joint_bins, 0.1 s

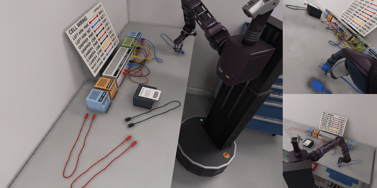R joints 154 57 90 108 -108 -68 -154, 119 -486 32, -1 19 -98, 100 4 0, 10, tips 12 27 105, 20 49 106, 5 51 105, -8 34 51, -17 33 46. Torso joints 633. Base. Camera 795 551 831, -23 -64 -73, -94 34 0

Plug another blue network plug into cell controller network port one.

127 116 134 138 139 134 138 0 128 128 128 128 128 128 128 128 128 128 128 128 128 128 127 128 128 128 128
